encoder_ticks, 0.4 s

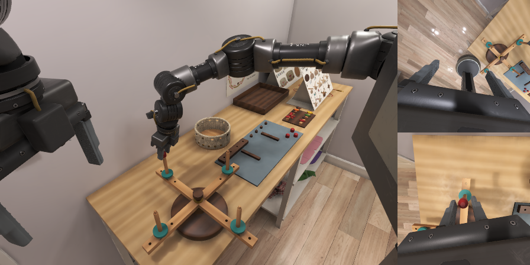R joints 87 14 -106 58 -66 -6 -34, 697 -204 1016, 25 -5 -97, -19 -98 0, 34. L joints 134 15 -131 74 -78 48 139, 588 236 1352, 0 0 -100, 0 -100 0, 110. Torso joints 895. Camera 367 357 1552, 25 -78 -58, -96 -28 -5
3039,2211,843,2702,1297,1979,1658,34,3571,2214,559,2893,1165,2590,3632,110,895

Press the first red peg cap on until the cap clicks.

3050,2208,846,2696,1287,1987,1654,34,3572,2214,559,2894,1165,2589,3633,110,895
